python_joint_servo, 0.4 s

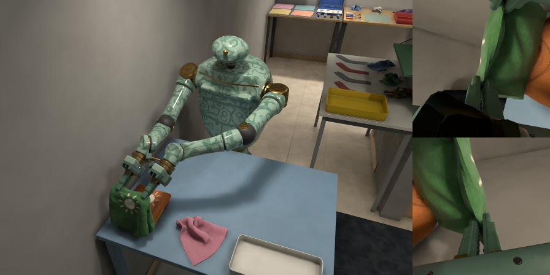R joints 64 0 -27 64 12 -67 -46, 788 -128 195, 89 -3 -46, 46 8 89, 7. L joints 95 1 -97 54 43 -54 8, 771 -13 195, 89 -12 -45, -46 -8 -88, 5. Torso joints 284. Base. Camera 1334 607 1072, -68 -41 -60, -51 86 -2
right.servo_j([1.119, 0.009, -0.468, 1.110, 0.218, -1.163, -0.811])
right.gripper.move(0.007)
left.servo_j([1.652, 0.025, -1.692, 0.943, 0.755, -0.944, 0.146])
left.gripper.move(0.005)
torso.move(0.284)
base.move(0.000, 0.000, 0.000)

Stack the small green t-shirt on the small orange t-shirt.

right.servo_j([1.028, 0.022, -0.431, 1.281, 0.290, -1.336, -0.815])
right.gripper.move(0.003)
left.servo_j([1.637, 0.071, -1.668, 1.103, 0.807, -1.095, 0.220])
left.gripper.move(0.004)
